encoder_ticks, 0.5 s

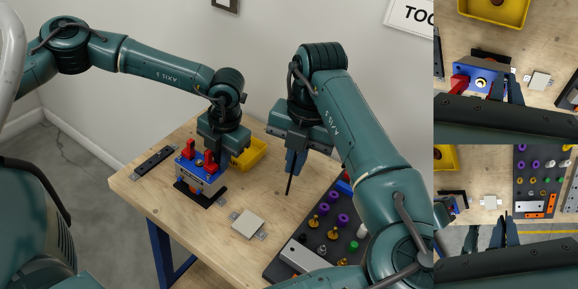R joints 106 39 -93 89 -77 98 -142, 496 -196 223, -2 0 -100, 20 -98 0, 4. L joints 99 3 -107 69 -76 79 -117, 508 -22 101, 0 3 -100, 0 -100 -3, 8. Torso joints 399. Base. Camera 57 -368 707, 56 45 -69, 64 -77 2
3252,2496,985,3057,1170,3159,434,4,3175,2083,829,2836,1183,2950,718,8,399,0,0,2048

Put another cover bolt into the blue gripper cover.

3252,2496,985,3058,1170,3159,435,0,3175,2085,833,2833,1187,2953,714,20,399,0,0,2048
